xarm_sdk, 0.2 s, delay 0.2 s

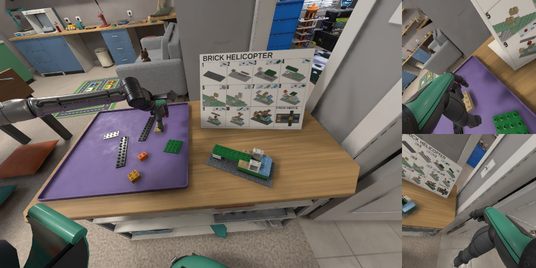R 390 -303 357, 0 0 -100, 100 -1 0, 96, tips 15 -12 123, 21 106 124, 4 106 125, -13 107 122, -28 104 102. L 549 371 71, -1 1 -100, -95 -31 1, 52, tips 15 -1 124, 15 -93 125, 7 -44 74, -10 -40 66, -22 -39 59. Base. Camera 180 32 460, 63 30 -71, 36 -93 -8
right.set_servo_cartesian([390.0, -302.8, 357.0, -179.8, -0.3, 89.4])
right.set_gripper_position(850)
right.move_thumb(15.0, -12.0, 123.1)
right.move_index(21.1, 105.7, 124.2)
right.move_middle(4.0, 106.3, 125.3)
right.move_ring(-12.5, 106.7, 121.6)
right.move_little(-28.2, 104.4, 102.2)
left.set_servo_cartesian([549.3, 371.4, 71.4, 179.5, 0.7, -72.0])
left.set_gripper_position(460)
left.move_thumb(15.0, -1.2, 124.1)
left.move_index(14.8, -92.7, 125.4)
left.move_middle(6.5, -43.6, 73.8)
left.move_ring(-10.0, -40.4, 65.7)
left.move_little(-21.6, -38.7, 59.5)
base.move(0.0, 0.0, 0.0)

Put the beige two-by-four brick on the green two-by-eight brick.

right.set_servo_cartesian([390.1, -302.8, 356.9, -179.8, -0.2, 89.4])
left.set_servo_cartesian([557.2, 420.6, 55.5, 179.5, -0.1, -69.4])
left.set_gripper_position(459)
left.move_thumb(14.5, -1.3, 124.0)
left.move_index(14.8, -92.8, 125.3)
left.move_middle(6.6, -43.7, 73.6)
left.move_ring(-10.1, -40.4, 65.1)
left.move_little(-21.2, -39.2, 59.1)
base.move(0.0, -0.1, 0.0)
